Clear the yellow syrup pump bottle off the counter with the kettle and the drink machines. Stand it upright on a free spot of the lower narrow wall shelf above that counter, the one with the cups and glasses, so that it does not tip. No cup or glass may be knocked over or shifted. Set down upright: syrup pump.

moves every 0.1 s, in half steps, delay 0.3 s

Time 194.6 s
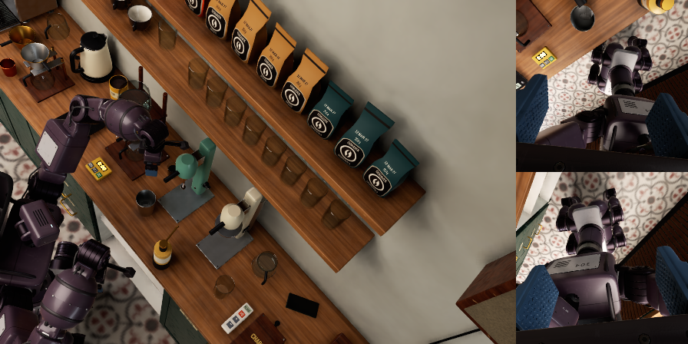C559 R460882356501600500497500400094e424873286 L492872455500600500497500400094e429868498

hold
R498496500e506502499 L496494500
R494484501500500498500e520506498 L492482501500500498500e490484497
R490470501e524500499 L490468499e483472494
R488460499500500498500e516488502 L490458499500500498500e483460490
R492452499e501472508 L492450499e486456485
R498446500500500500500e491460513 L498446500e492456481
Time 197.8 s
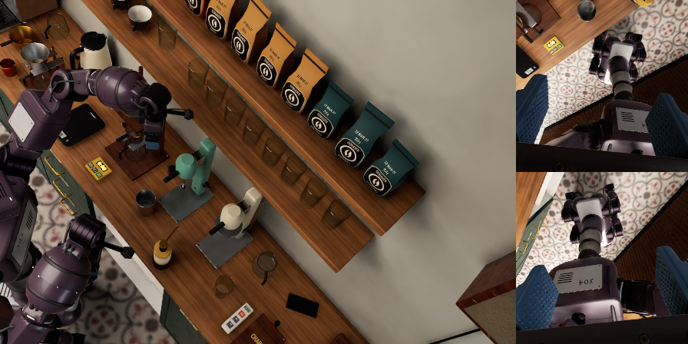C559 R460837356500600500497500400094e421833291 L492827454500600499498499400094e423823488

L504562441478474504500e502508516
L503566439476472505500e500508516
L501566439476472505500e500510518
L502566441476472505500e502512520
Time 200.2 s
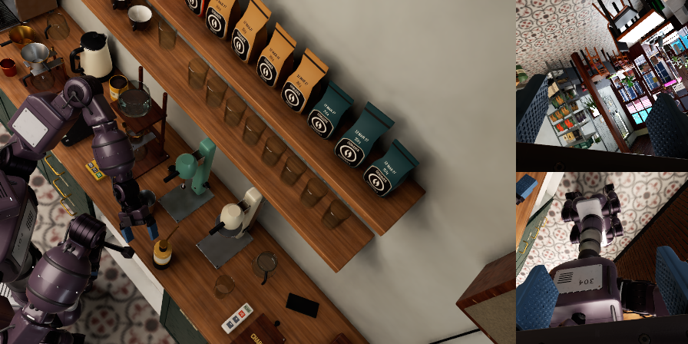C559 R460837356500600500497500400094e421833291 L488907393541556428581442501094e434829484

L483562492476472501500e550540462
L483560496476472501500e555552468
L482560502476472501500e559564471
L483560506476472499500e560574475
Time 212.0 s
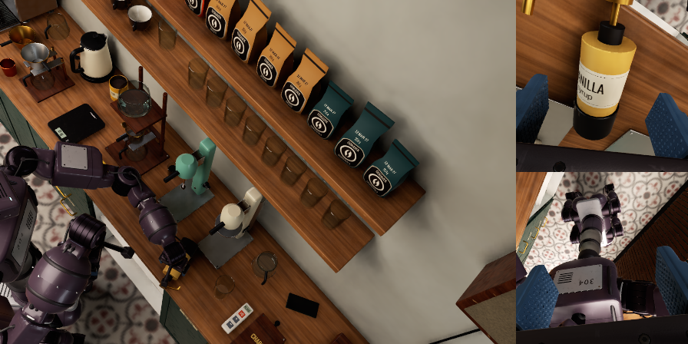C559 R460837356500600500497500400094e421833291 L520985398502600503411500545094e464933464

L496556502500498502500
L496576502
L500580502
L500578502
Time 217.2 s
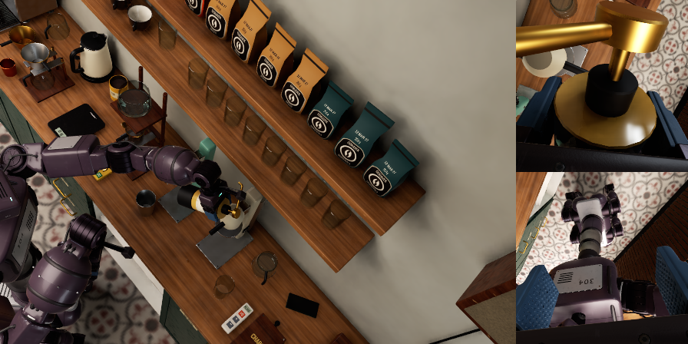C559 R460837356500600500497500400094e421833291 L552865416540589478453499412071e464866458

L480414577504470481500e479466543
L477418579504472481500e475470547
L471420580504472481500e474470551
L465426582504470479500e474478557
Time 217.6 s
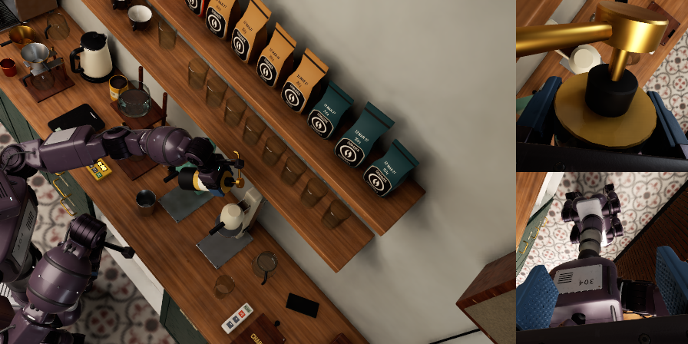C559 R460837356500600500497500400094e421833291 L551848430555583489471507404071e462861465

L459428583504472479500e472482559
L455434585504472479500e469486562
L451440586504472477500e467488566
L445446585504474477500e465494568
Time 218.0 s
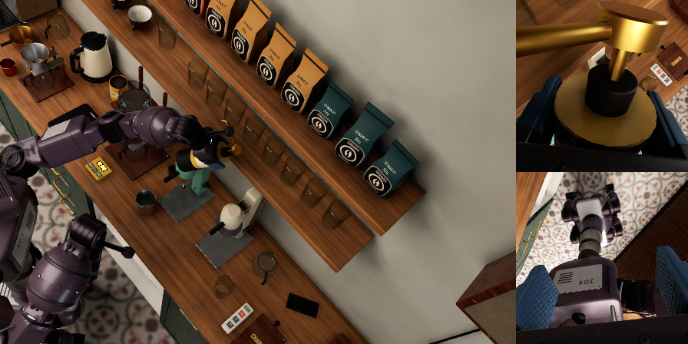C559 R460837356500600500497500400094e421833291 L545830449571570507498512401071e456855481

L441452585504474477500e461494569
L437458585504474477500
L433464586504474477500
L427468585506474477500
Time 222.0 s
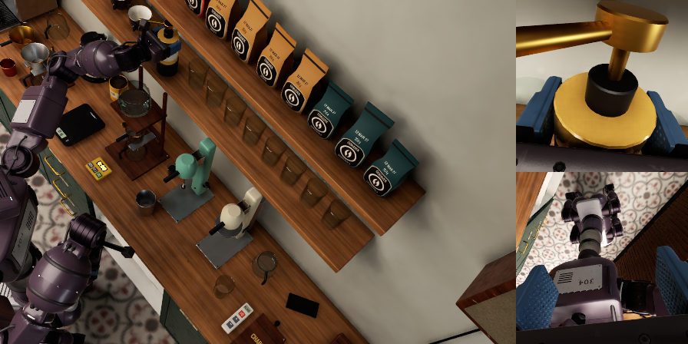C559 R460837356500600500497500400094e421833291 L499814548573502568568500427071e403868541

L507506507
L502508502
L500508498
L498508498
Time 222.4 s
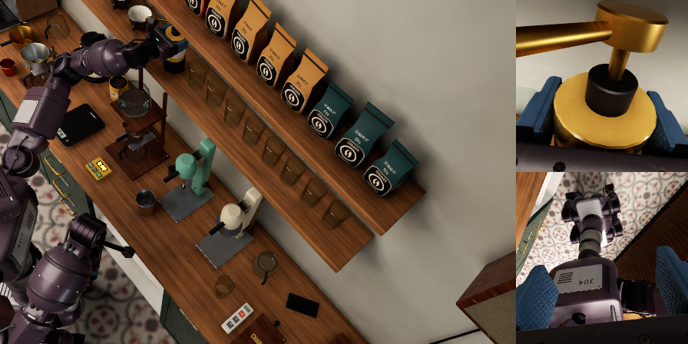C559 R460837356500600500497500400094e421833291 L504816552573502568568500427071e405869541

L498506498
hold
hold
hold
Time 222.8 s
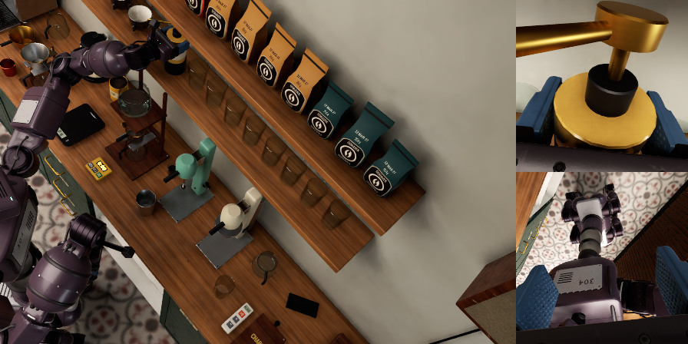C559 R460837356500600500497500400094e421833291 L504818552573502568568500427071e404869541

hold
hold
L500508498500500502523
hold
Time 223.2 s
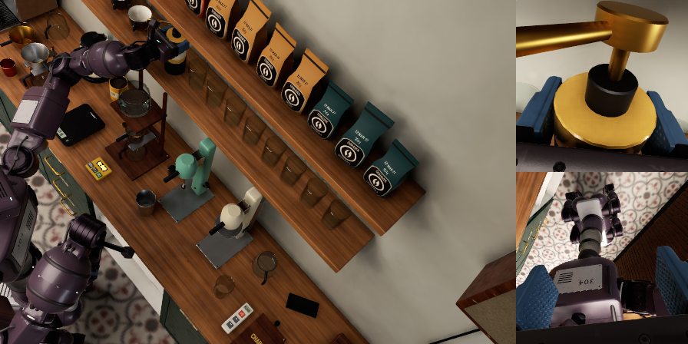C559 R460837356500600500497500400094e421833291 L504818552573502568568500427071e404869541

hold
hold
hold
hold
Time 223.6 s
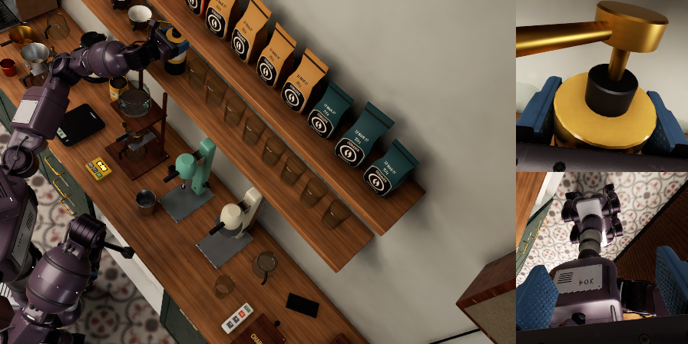C559 R460837356500600500497500400094e421833291 L504818552573502568568500427072e404870541

L493502493
L478502480
L460500464
L446500452
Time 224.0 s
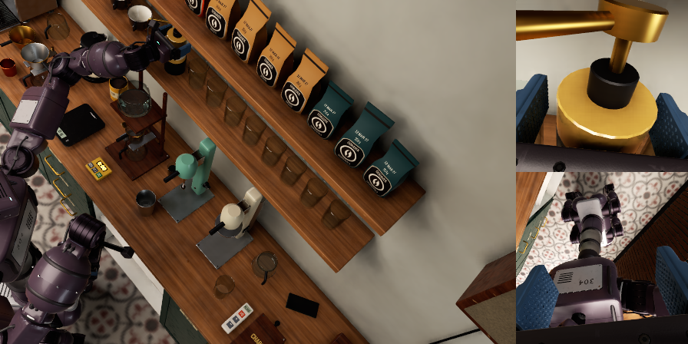C559 R460837356500600500497500400094e421833291 L504819552573502568568500427094e403870541

L439500442
L432500435
L430500435
L435500441
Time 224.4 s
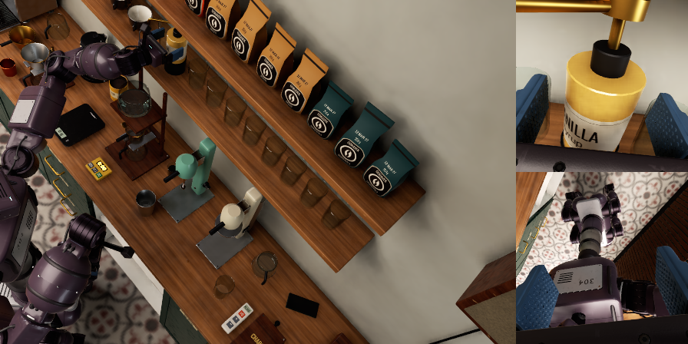C559 R460837356500600500497500400094e421833291 L494819544573502568568500427094e396869543

L444500448
L455502457
L471502471
L487500487
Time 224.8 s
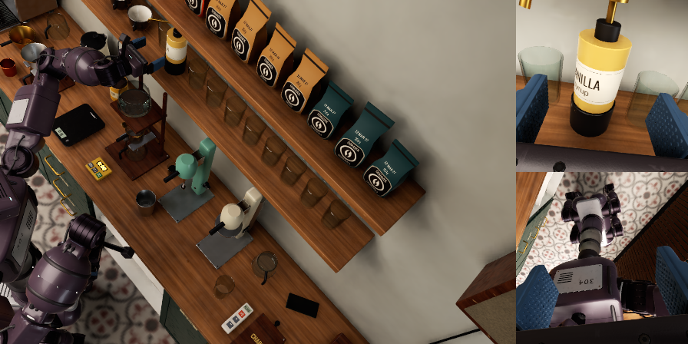C559 R460837356500600500497500400094e421833291 L481819532573502568568500427094e391868543

hold
hold
hold
hold
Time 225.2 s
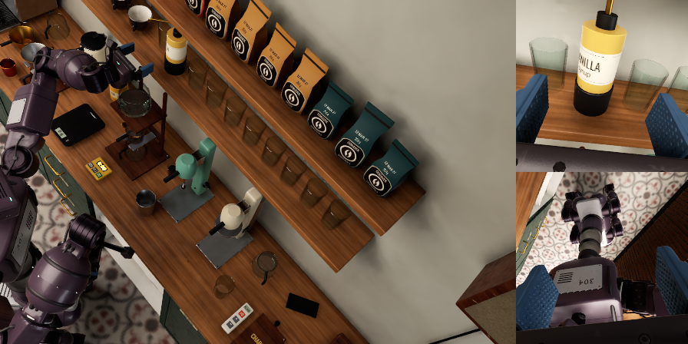C559 R460837356500600500497500400094e421833291 L474819525573502568568500427094e390867544

hold
L502500500
hold
hold
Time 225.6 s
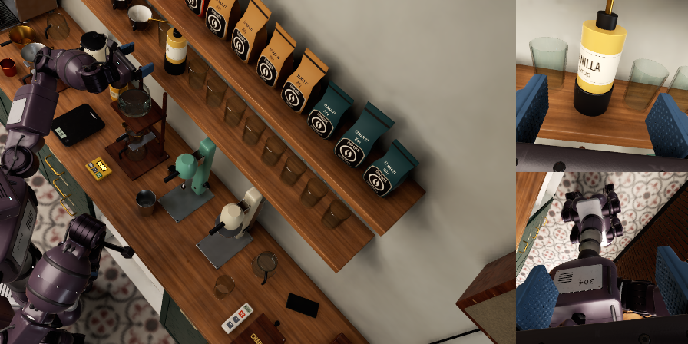C559 R460837356500600500497500400094e421833291 L475819525573502568568500427094e390867543

hold
hold
hold
hold
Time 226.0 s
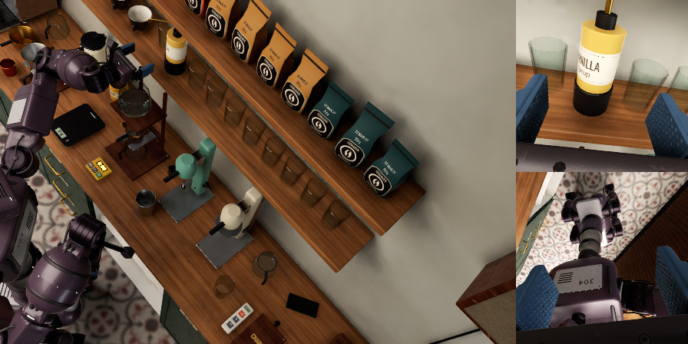C559 R460837356500600500497500400094e421833291 L475819525573502568568500427094e390867543

hold
hold
hold
hold
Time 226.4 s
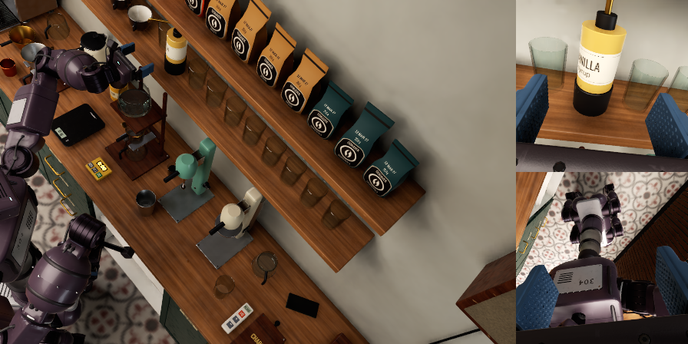C559 R460837356500600500497500400094e421833291 L475819525573502568568500427094e390867543

hold
hold
hold
hold
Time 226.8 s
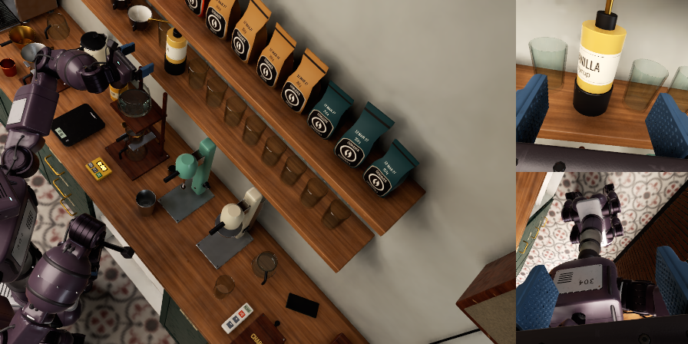C559 R460837356500600500497500400094e421833291 L475819525573502568568500427094e390867543

hold
hold
hold
hold
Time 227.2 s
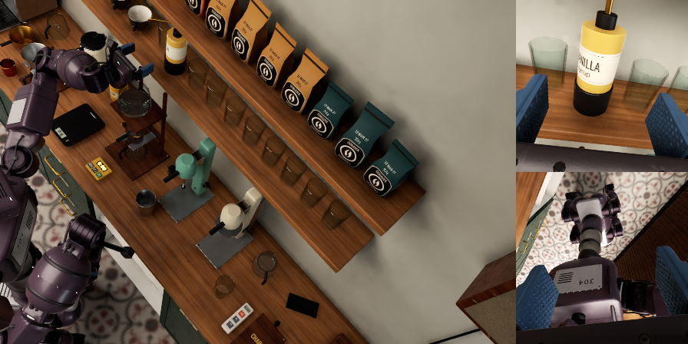C559 R460837356500600500497500400094e421833291 L475819525573502568568500427094e390867543

done
